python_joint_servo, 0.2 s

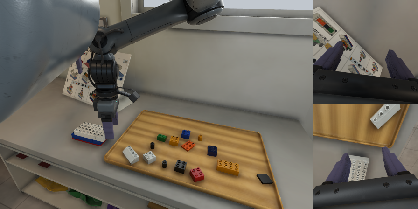R joints 79 26 -112 112 -69 -19 89, 347 -101 87, 1 0 -100, -100 7 -1, 69. L joints 43 -10 -3 66 -16 -111 24, 632 113 209, 0 0 -100, 0 100 0, 94. Torso joints 683. Base. Camera -158 -197 451, 87 -10 -47, -11 -99 2
right.servo_j([1.387, 0.450, -1.948, 1.963, -1.201, -0.330, 1.558])
right.gripper.move(0.069)
left.servo_j([0.754, -0.183, -0.055, 1.151, -0.273, -1.929, 0.422])
left.gripper.move(0.094)
torso.move(0.683)
base.move(0.000, 0.000, 0.000)

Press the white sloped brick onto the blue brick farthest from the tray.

right.servo_j([1.394, 0.499, -1.979, 2.030, -1.185, -0.350, 1.402])
right.gripper.move(0.072)
